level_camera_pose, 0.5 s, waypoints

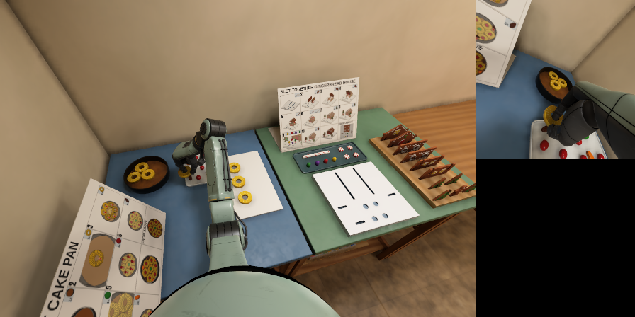R -203 690 553, 1 100 0, -96 1 29, 2, tips 20 43 148, 21 72 150, 8 54 76, -14 51 67. Base. Camera 766, 0 74 67, 100 0 0
R449672388501600500404501529002t500500500i500500500m500500500r500500500 B500500500

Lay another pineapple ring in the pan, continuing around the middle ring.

R405673383500600500401500510000t501511496i502487496m500499501
